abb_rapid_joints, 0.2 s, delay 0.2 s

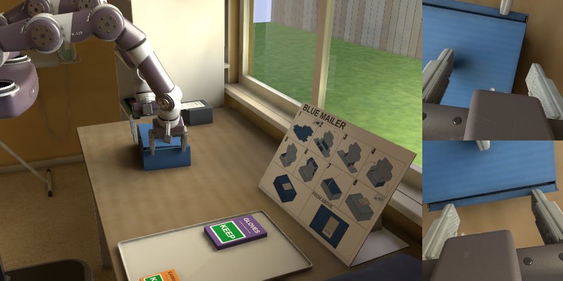R joints 3 76 -6 82 -138 -35 54, 536 -127 83, 2 39 -92, 100 -5 0, 93. L joints -20 64 9 80 -133 -26 63, 491 -42 96, 1 -34 -94, -100 6 -3, 94. Torso joints 790. Base. Camera 301 -1415 667, 26 88 -39, 96 -29 -1
T_ROB_R: MoveAbsJ [3.0,76.4,-6.2,81.9,-137.9,-35.5,53.7], vmax, fine, tool0;
T_ROB_R: g_MoveTo 92.8;
T_ROB_L: MoveAbsJ [-19.7,64.5,9.4,79.9,-133.4,-26.1,63.5], vmax, fine, tool0;
T_ROB_L: g_MoveTo 94.0;
Set_torso [790.0];
Set_base [0.0,0.0,0.0];

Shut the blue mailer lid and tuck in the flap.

T_ROB_R: MoveAbsJ [2.7,77.8,-6.3,80.7,-139.7,-35.5,56.3], vmax, fine, tool0;
T_ROB_R: g_MoveTo 93.5;
T_ROB_L: MoveAbsJ [-19.7,66.3,9.1,78.8,-134.0,-26.9,64.4], vmax, fine, tool0;
T_ROB_L: g_MoveTo 93.5;
Set_base [-0.1,-0.1,0.0];
